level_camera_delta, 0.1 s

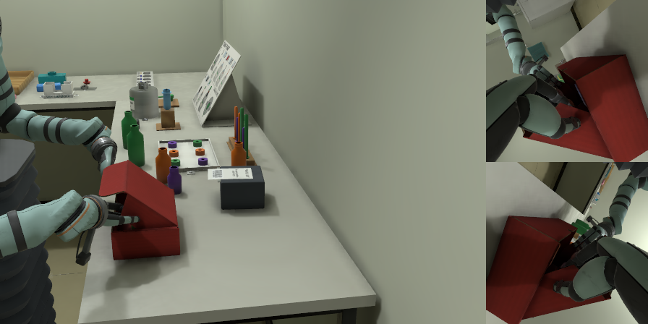R -230 514 1075, 76 41 50, -55 0 83, 1, tips 11 31 104, 17 45 105, 4 44 104. L -262 514 1263, 88 41 -25, 27 0 96, 0, tips 12 -33 104, 18 -46 105, 4 -44 104. Base. Camera 1383, 0 34 94, 100 0 0

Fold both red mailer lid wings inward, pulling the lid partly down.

R500501502500499501502t500500500i500502500m500502500 L501502499500501501500t502491497i499507497m500501499 B500500500
